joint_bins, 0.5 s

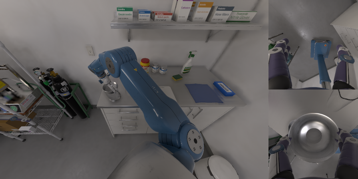R joints 122 4 64 156 59 11, 665 -335 98, -1 -31 -95, -100 3 0, 117, tips 0 -67 146, 12 67 147, -12 67 146. L joints 134 0 63 0 -70 90, 659 225 204, 0 0 -100, 0 -100 0, 126, tips 0 75 145, 12 -74 147, -12 -74 147. Torso joints 774. Camera 136 -59 629, 48 -52 -70, -72 -69 1

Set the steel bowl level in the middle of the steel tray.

115 130 113 130 132 125 206 128 128 128 128 128 128 128 128 128 128 128 128 128 128 128 255 128 128 128 128 128 128 128 128 128 128
